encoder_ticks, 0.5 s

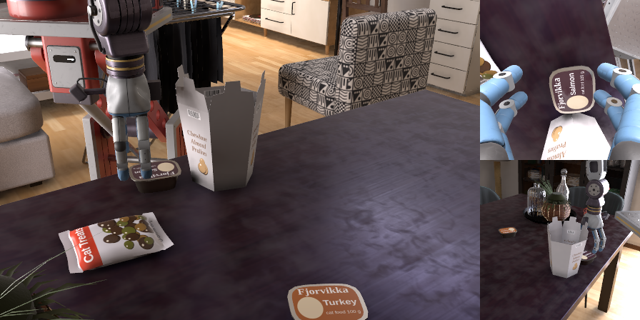R joints -47 52 138 1 -11 -155, 413 241 66, 1 0 -100, -93 -36 -1, 87, tips 18 -51 147, 18 52 147, -18 52 147, -18 -52 147. Torso joints 557. Base. Camera 1183 566 451, -89 -16 -43, -18 98 0
1513,2645,3623,2057,1920,284,87,18,-51,147,18,52,147,-18,52,147,-18,-52,147,557,0,0,2048

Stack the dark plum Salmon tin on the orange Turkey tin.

1465,2723,3597,2053,1868,256,88,18,-52,147,18,51,146,-18,51,146,-18,-51,146,557,0,0,2048
